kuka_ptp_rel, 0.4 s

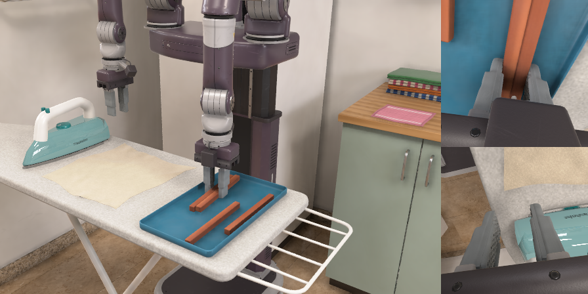R joints -9 24 40 114 -3 2 104, 324 -148 996, 0 0 -100, 100 -3 0, 36. L joints 13 69 -1 109 7 2 -15, 407 269 896, 1 0 -100, 10 -99 0, 27. Torso joints 886. Base. Camera 1226 852 1425, -76 -53 -38, -58 82 1

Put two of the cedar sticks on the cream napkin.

R: PTP_REL {A1 0.01, A2 -0.03, A3 0.01, A4 0.07, A5 0.02, A6 -0.06, A7 -0.03}
L: PTP_REL {A1 -0.82, A2 -4.62, A3 -0.59, A4 3.51, A5 -3.33, A6 1.69, A7 2.14}
L: GRIP(24.2)
